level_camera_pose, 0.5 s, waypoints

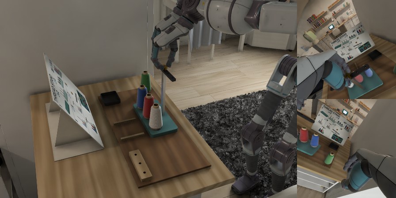R 82 606 1444, 0 100 -1, -98 -1 -22, 31, tips 22 32 153, 33 84 155, 9 84 154. L 62 533 1085, 0 100 -1, 93 0 37, 16, tips 22 -40 153, 34 -77 155, 8 -75 155. Camera 807, 0 54 84, 100 0 0
R521651611500600499402499478031t500500500i500500500m500500500 L516633521500600499593500537016t500500500i500500500m500500500

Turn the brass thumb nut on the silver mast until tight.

R520651611500600499402499478031 L516634521500600500593500464001t500492498i499506499m500503498
